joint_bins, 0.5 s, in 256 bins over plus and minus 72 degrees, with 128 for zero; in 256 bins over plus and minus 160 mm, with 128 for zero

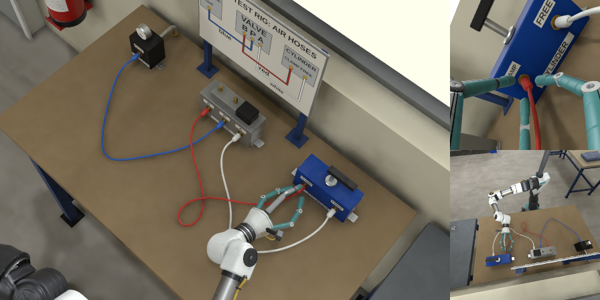R joints 145 103 -117 105 -140 33 44, 697 -648 57, 92 -33 -23, -22 7 -97, 34, tips 0 -23 199, 21 12 199, -21 12 199. Torso joints 135. Base. Camera 16 -714 1556, 42 18 -89, 45 -89 3

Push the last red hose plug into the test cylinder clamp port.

125 125 159 119 180 171 81 78 128 118 128 136 132 128 120 132 128 128 128 128 128
